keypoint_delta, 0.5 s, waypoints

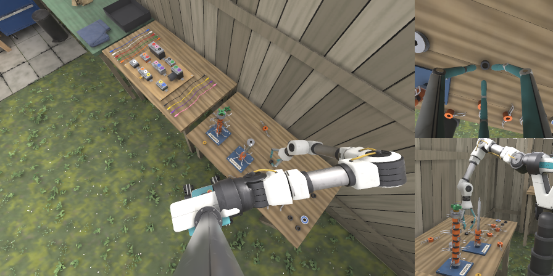R 468 1101 253, -6 100 -2, 52 2 -85, 44, tips 0 -29 199, 25 14 199, -24 14 200. Base. Camera 1163, -1 93 36, 100 1 0

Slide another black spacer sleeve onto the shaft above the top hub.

R503550500503500499499500507t500500500i500500501m500501499 B500500500
